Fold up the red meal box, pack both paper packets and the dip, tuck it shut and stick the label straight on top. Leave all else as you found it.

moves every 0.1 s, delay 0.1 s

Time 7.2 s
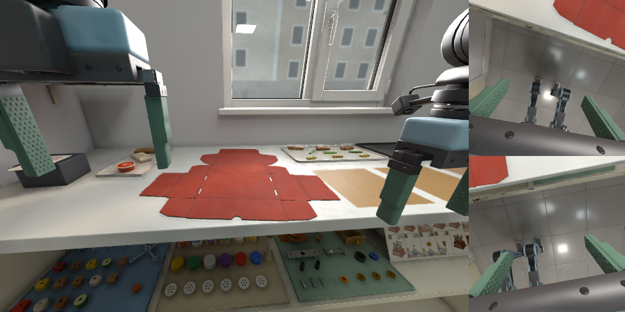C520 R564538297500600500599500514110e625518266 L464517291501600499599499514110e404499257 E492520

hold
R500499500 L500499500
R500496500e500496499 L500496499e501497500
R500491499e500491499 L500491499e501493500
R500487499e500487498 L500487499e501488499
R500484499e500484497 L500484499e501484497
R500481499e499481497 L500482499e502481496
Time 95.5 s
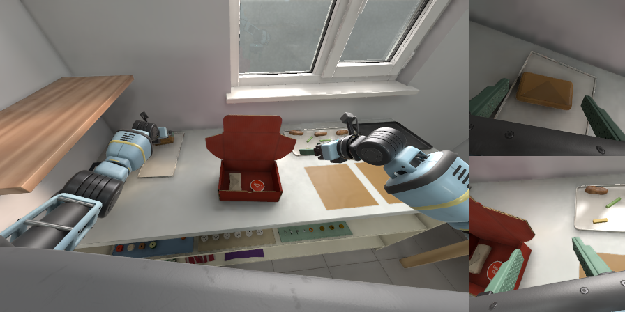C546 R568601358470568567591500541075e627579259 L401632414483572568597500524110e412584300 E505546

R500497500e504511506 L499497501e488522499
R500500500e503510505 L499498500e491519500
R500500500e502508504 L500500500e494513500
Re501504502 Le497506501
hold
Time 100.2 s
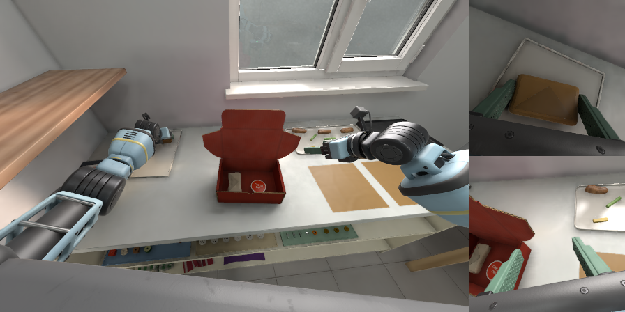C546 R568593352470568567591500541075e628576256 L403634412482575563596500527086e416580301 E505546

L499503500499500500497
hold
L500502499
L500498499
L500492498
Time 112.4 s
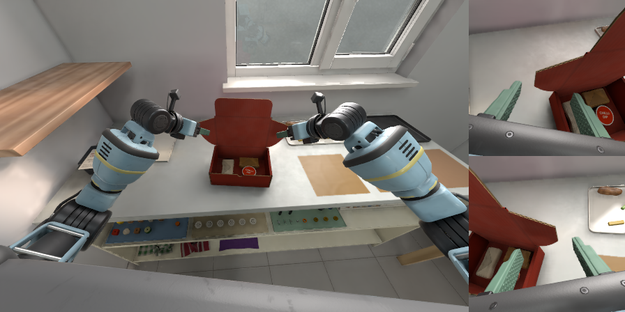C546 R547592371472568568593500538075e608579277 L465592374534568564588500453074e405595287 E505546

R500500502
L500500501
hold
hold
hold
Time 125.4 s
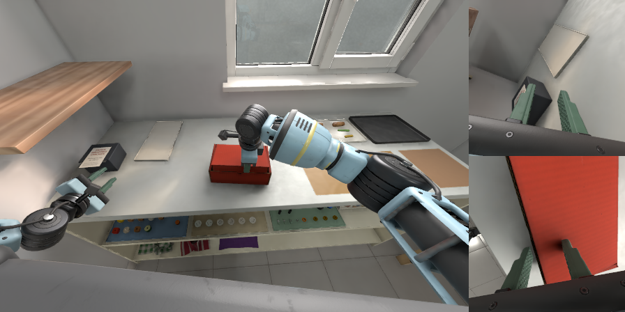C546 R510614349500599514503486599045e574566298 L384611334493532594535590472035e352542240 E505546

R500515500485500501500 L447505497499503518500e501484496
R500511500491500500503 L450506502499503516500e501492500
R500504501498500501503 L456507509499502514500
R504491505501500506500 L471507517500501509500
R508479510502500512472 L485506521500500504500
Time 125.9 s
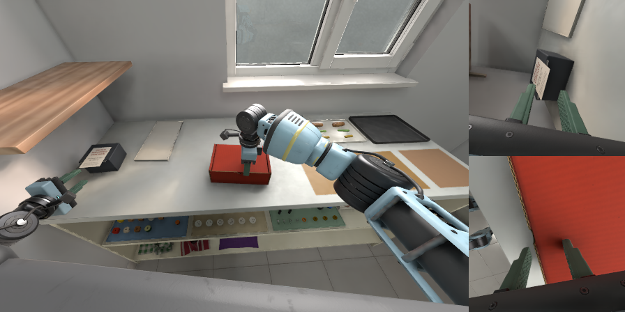C546 R510618349498600497503503600048e567567298 L358615336489531594505595469035e353535239 E505546

R516474515503500516500 L495503514
R522477518503500519500
R529486521503501519500
R533493522503501519500e530505490
R530497520503500516500e524505491
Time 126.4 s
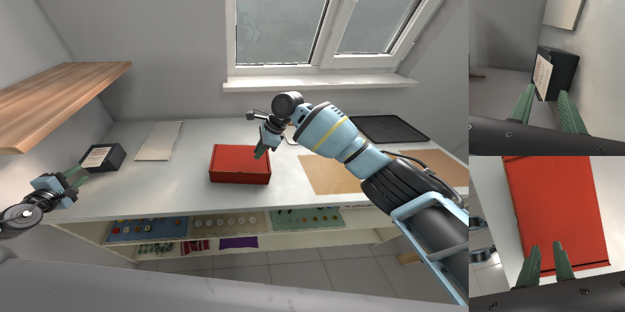C546 R521608358467595501503500600020e581568296 L356616341488531594504595469035e352540239 E505546

R524497516503500513500
R512499508501500507500
R504499503
hold
R500501500
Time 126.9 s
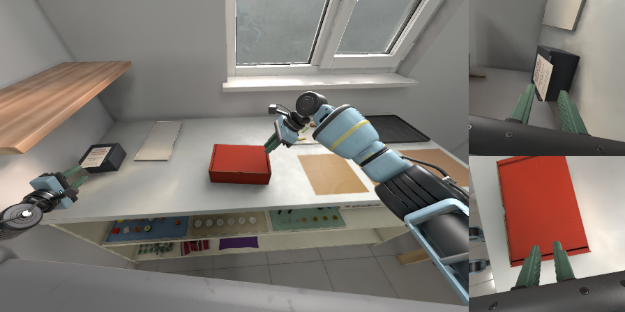C546 R529607363453588503503498600020e588569293 L356616340488531594504595469035e352540239 E505546

R500501500
L500500500
L499501505
L497503513
L496504518
L496504519
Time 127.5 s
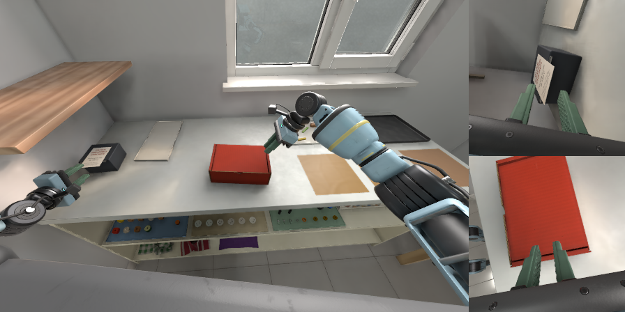C546 R529607363453588503504498600020e588569293 L355617344488531594504595469035e352543239 E505546

L496503519
L495503519
L496503515
hold
L500500501
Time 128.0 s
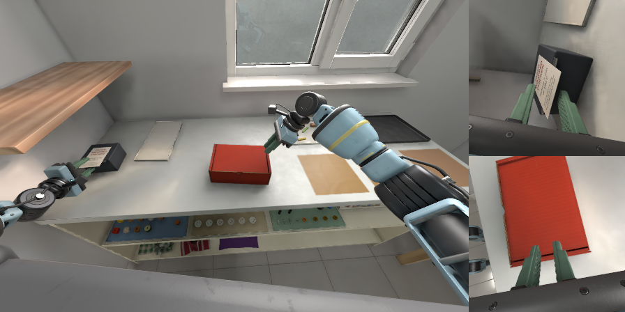C546 R529607363453588503504498600020e588569293 L353618353489531594504595469035e353554240 E505546

hold
L500500500500499500465
hold
L500500500
hold
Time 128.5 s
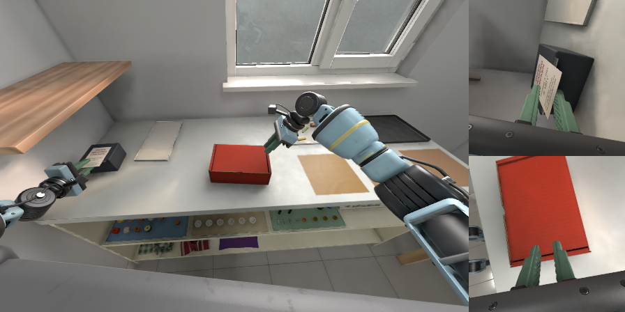C546 R529607363453588503504498600020e588569293 L353618353488531594504595469014e353554240 E505546

hold
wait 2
L500500499
hold
hold
L501496498
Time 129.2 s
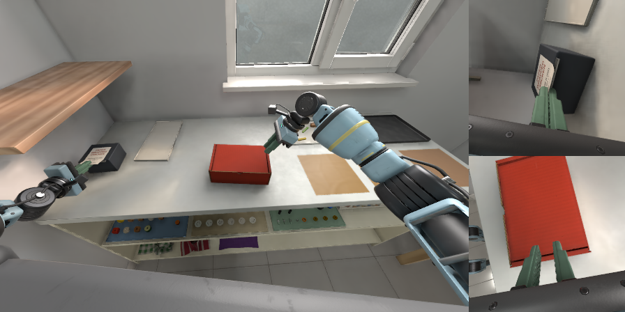C546 R529607363453588503504498600020e588569293 L353618353488531594504595470000e353554240 E505546

L501490496
L501486494
L501484494
L501482493
L502478490500501500500
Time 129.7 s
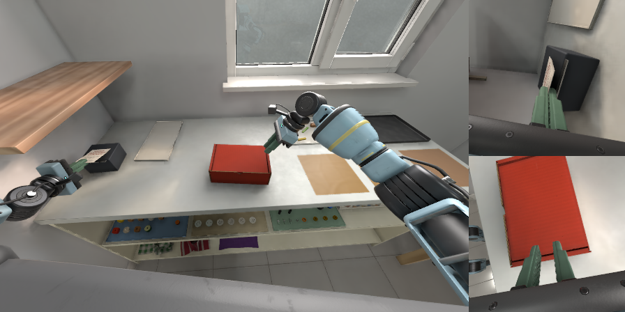C546 R529607363453588503504498600020e588569293 L353612351488531594504595469000e352547240 E505546

L502477489
L502479490
L501486493
L500493497
hold
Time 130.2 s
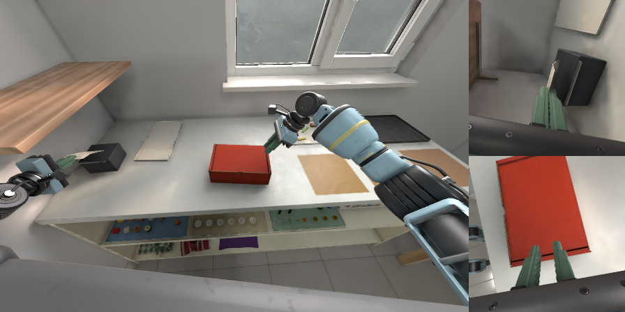C546 R529607363453588503504498600020e588569293 L354602346488531594504595469000e353532239 E505546

hold
hold
hold
L501500500
hold
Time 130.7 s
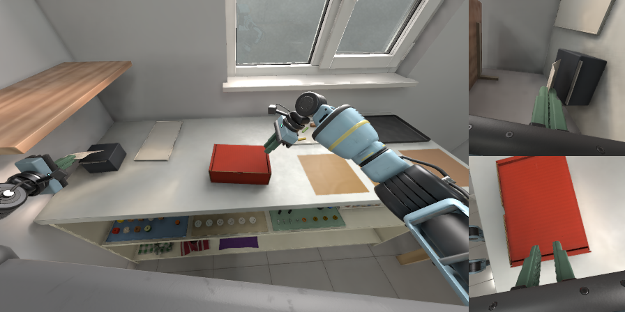C546 R529607363453588503504498600020e588569293 L354602346488531594504595469000e353531238 E505546

hold
hold
L510500501
L522499502
L535499502500501500500
L545499503500502500500
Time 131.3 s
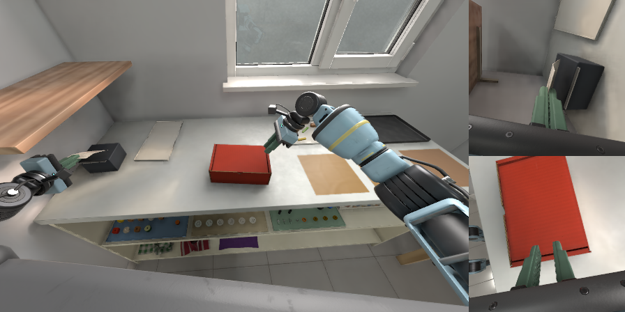C546 R529607363453588503504498600020e588569293 L359602346488531594504595469000e353532239 E505546

L552499504501502500500
L555499504501502500500
L555499503
L555498503
L556498504501502500500
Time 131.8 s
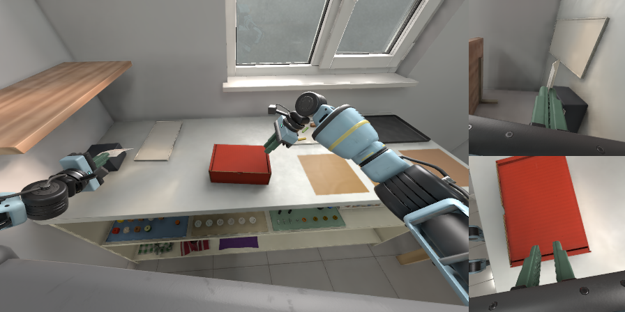C546 R529607363453588503504498600020e588569293 L386601348491531595503595469000e352547240 E505546

L556499504e515560512
L554499504501502501500
L555499504
L556501504500502500500
L555500504
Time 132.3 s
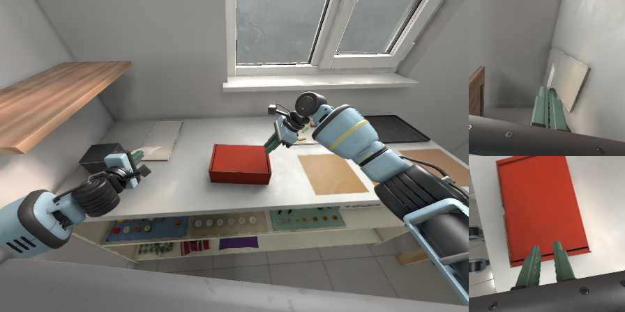C546 R529607363453588503504498600020e588569293 L417601351494531595502595469000e362580248 E505546

L555500504500502500500
L556500504
L555500504500502500500
L556500504e545524527
L555500504500502499500
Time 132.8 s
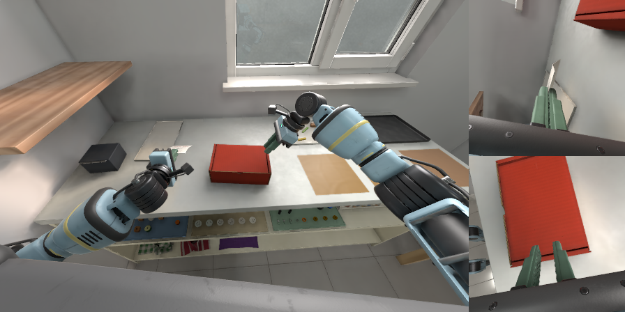C546 R529607363453588503504498600020e588569293 L448601353498531595500595469000e384601262 E505546

L556500504
L556500503500501500500
L556500503500502500500
L556500504
L555500504500502500500e547501517
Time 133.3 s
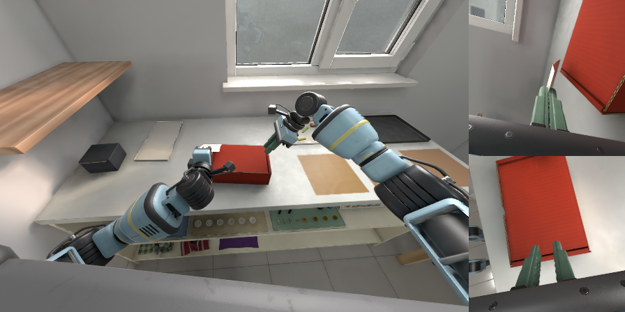C546 R529607363453588503504498600020e588569293 L478600355501531595500595469000e410609274 E505546

L548500503
L540499503499502500500
L528500502
L518500501
L509500500
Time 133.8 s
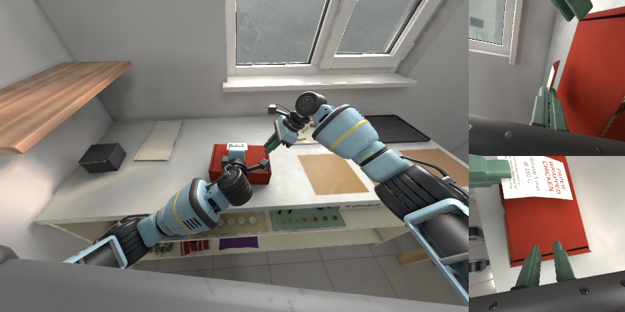C546 R529607363453588503504498600020e588569293 L502600357503531595498595469000e431609281 E505546

hold
hold
hold
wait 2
L499501500
hold
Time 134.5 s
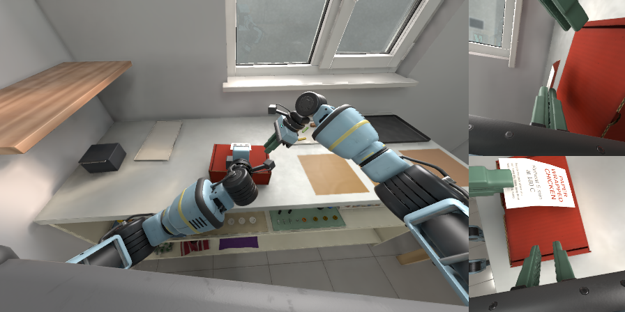C546 R529607363453588503504498600020e588569293 L504600357503531595499595469000e433609281 E505546

hold
hold
L500508499
L501517497
L501519495501500500500
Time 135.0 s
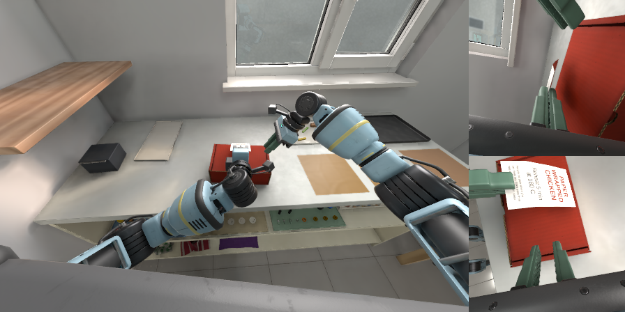C546 R529607363453588503504498600020e588569293 L504602357503531595499595469000e433609281 E505546

L501517494
L500516494
R498500501 L500514495
R489501503 L500514496
R478502506 L500513497
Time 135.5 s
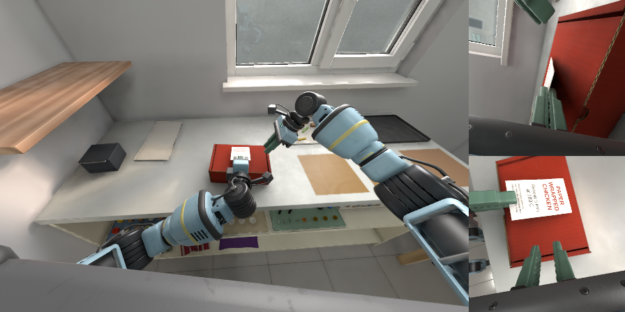C546 R528607364453588503504498600020e588569293 L504611354503530595499595470000e432612276 E505546

R468504510 L499507498
R460504513
R458505513 L500500500
R461507511
R473512508
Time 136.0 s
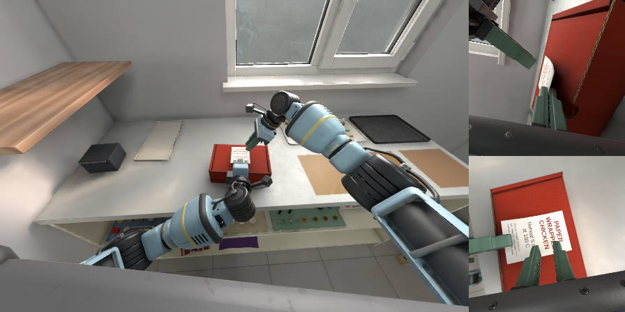C546 R509610369453588503503498600020e571567298 L504614353503530595499595470000e431613275 E505546

R485515505
R495516502
R499513501
R500511500 L500500500
R500509500 L500500500500500500516
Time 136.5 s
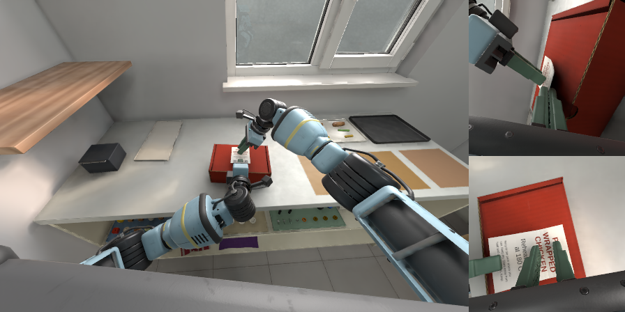C546 R504616371453588503503498600020e560567299 L504614353503530595499595470000e431613275 E505546

L500498500
L500497500
L500498501
L500498499
L499497490e497500499
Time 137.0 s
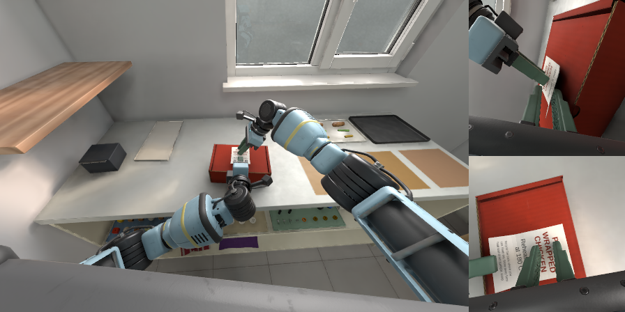C546 R504617371453588503503498600020e560567299 L504613354503530595499595470016e431613275 E505546

L498497480
L492495476
R499504500 L484494477500500500524
R499494497 L470490482
R499485491 L458487488
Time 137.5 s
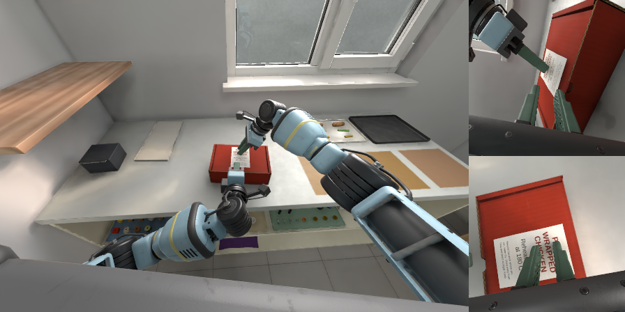C546 R504617371453588503503498600020e560567299 L499610343504531595499595469030e427615272 E505546

R499484481e529505497 L452486490e455493493
R500492472 L453486490
R500500470 L456487491
R500505474 L458488492
R500510484 L466490493
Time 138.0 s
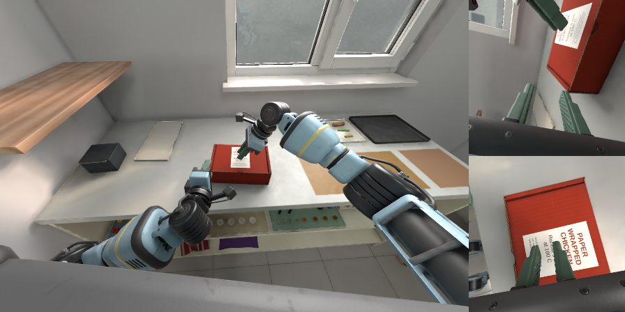C546 R503613359453588504504497600020e573572296 L474603337504531595499595469040e404612266 E505546

R500513494 L477493495
R500513499 L488497498
R500511501
R500507501
R500505500
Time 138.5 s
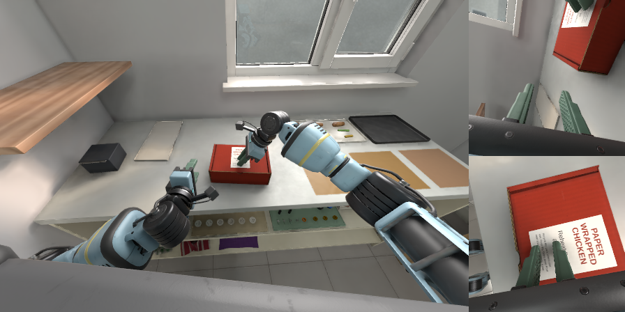C546 R503618356453588504503498600019e576576294 L466601335504531595499595469040e393608262 E505546

hold
hold
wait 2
R500493500
R502481498499500499531
R512472491
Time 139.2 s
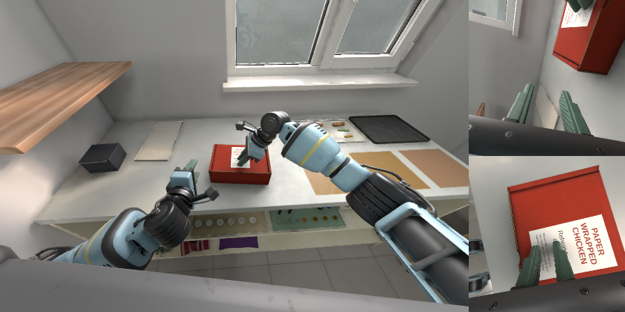C546 R503617356453588503503498600020e576576294 L466601335503531595499595469040e394609262 E505546

R524474482
R532481476
R535488472
R537491471e543501480
R537492471
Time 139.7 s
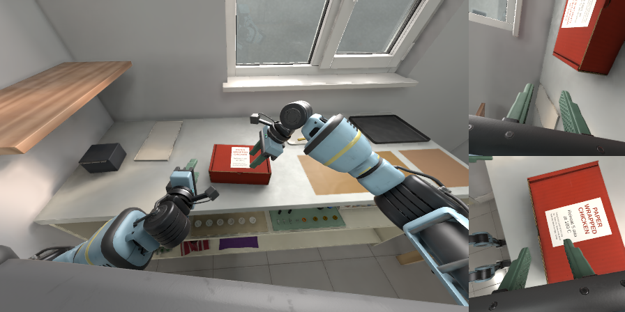C546 R516606346454588504504498600051e592575289 L466601335503531595499595469040e394608262 E505546

R535492472
R531493475
R525495480
R517497486500499500500
R508499493
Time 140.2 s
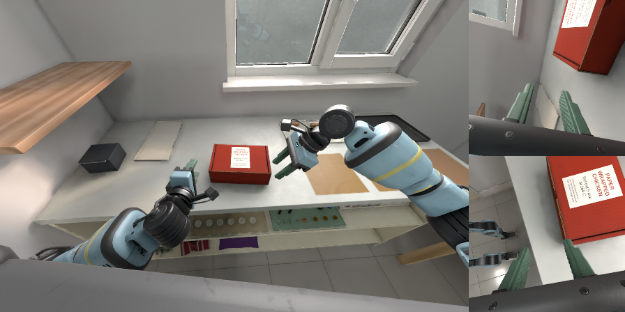C546 R533601332453588504504498600051e611574278 L466600335503531595499595469040e394608262 E505546

R503499498
hold
hold
hold
hold
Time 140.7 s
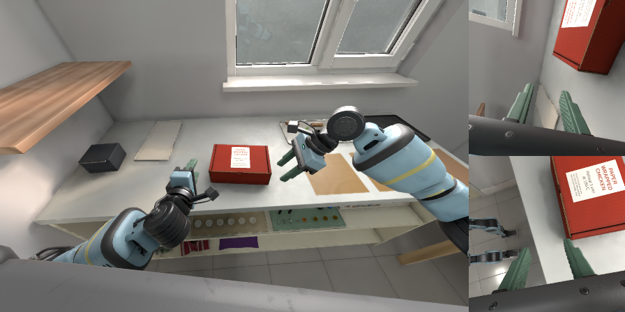C546 R536601330453588503503498600051e613574276 L466601335503531595499595469040e394608262 E505546

hold
hold
hold
hold
hold
